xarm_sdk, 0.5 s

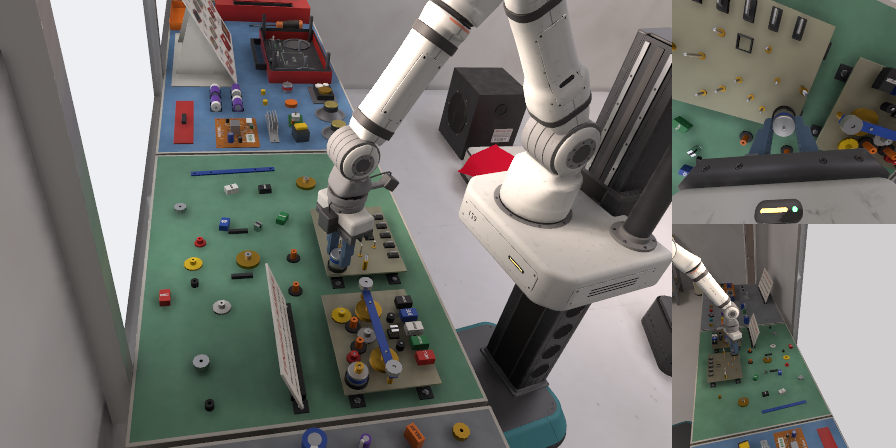R 507 4 58, 0 0 -100, -21 98 0, 30. Base. Camera 852 659 730, -35 -69 -63, -92 37 10
arm.set_servo_cartesian([506.8, 4.1, 58.3, -179.9, -0.3, -167.8])
arm.set_gripper_position(235)
base.move(0.0, 0.0, 0.0)

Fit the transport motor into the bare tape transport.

arm.set_servo_cartesian([507.2, 4.1, 48.9, -179.9, -0.3, -167.8])
arm.set_gripper_position(3)
